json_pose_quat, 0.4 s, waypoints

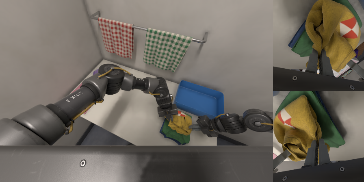R 283 -345 108, 12 46 -88, -67 -61 -42, 5. L 337 -223 108, -27 -39 -88, 0 -92 40, 6. Base. Head 0 56. Camera 121 0 758, 56 0 -83, 0 -100 0
{"right": {"position": [0.283, -0.345, 0.108], "rotation": [0.245, -0.897, 0.365, 0.033], "gripper": 0.005}, "left": {"position": [0.337, -0.223, 0.108], "rotation": [0.203, 0.970, -0.029, -0.133], "gripper": 0.006}, "base": [0.000, 0.000, 0.000], "head": [0.001, 0.977]}

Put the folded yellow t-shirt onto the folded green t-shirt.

{"right": {"position": [0.267, -0.342, 0.081], "rotation": [0.237, -0.940, 0.242, 0.036], "gripper": 0.000}, "left": {"position": [0.325, -0.213, 0.081], "rotation": [0.199, 0.957, -0.160, -0.135], "gripper": 0.005}}
